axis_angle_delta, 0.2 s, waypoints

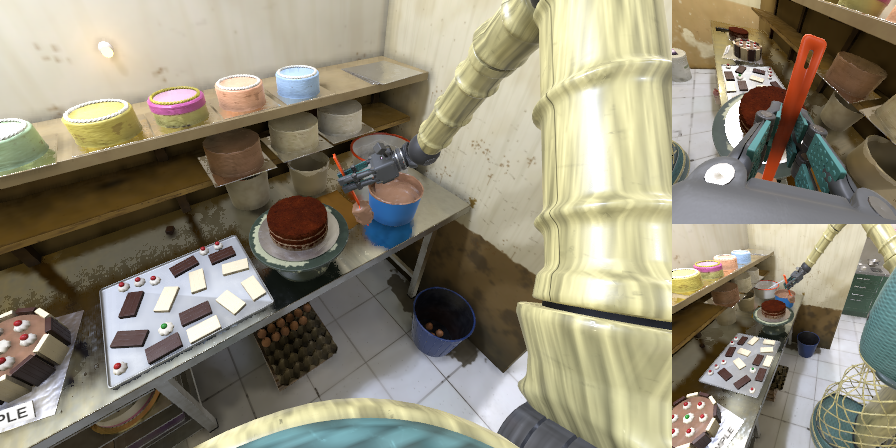R 785 -284 1149, 26 86 -43, 96 -29 0, 18. Base. Camera 129 -28 1642, 69 -23 -69, -32 -95 0

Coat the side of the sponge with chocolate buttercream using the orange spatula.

position: 0.4 0.6 1.2; rotation: 0.63 -0.15 0.76 9.2; gripper: 0.0
base: 0.0 0.0 0.0
